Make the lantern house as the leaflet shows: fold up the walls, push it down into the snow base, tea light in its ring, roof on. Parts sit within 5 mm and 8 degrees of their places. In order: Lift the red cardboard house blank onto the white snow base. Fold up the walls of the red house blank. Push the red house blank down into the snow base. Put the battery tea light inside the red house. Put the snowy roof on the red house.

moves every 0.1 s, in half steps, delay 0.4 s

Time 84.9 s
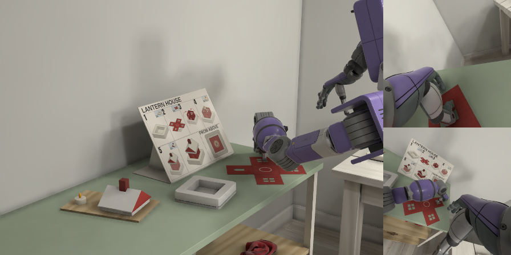C516 R622615696500600500440500580096t515488623i521606624m504606625r487607622e685569734 L572685761500600501498501400019t516477606i517429607m506456575r490459566e576645664

hold
Lt501496500i501505500
Li501505500
hold
Lt500498501i500504501
Li499499501
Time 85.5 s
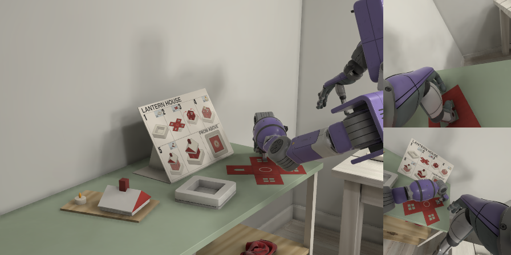C516 R622615696500600500440500580096t515488623i521606624m504606625r487607622e685570734 L572685762500600501498501400015t517474606i517433607m506456575r490459566e576645664

Lt500498499i500503499m500500499r500500499
Lt501493497i501507497m500500497r500500497
Lt501490496i502511495
Lm500500497r500500497
L500508500498500500500t501489495i502513494m500500497r500500497
Lm500500497
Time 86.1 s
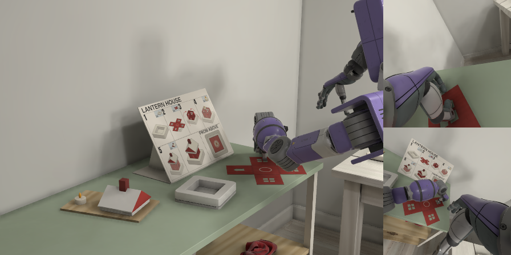C516 R622615696500600500440500580096t515488623i521606624m504606625r487607622e685570734 L572685761500600501498501400011t517472606i518436607m506456574r490459565e576645664

Li502512495m500500497r500500497
L500504500
L500488500m500500497r500499497
L498464500
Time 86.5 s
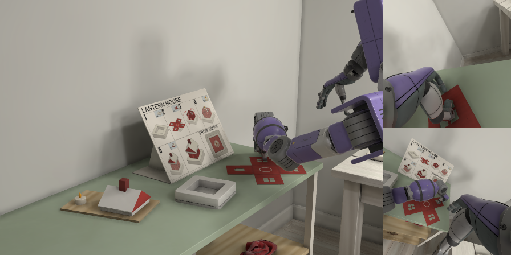C516 R622615696500600500440500580096t515488623i521606624m504606625r487607622e685570734 L572685761500600500498500400011t517472606i518436607m506456570r490459561e576645664

L488430496500494500500i502513494m500500497r500499498
L475418490500488500500e474466498
L453434480500476500500m500499498r500499499
L436464471500468500500
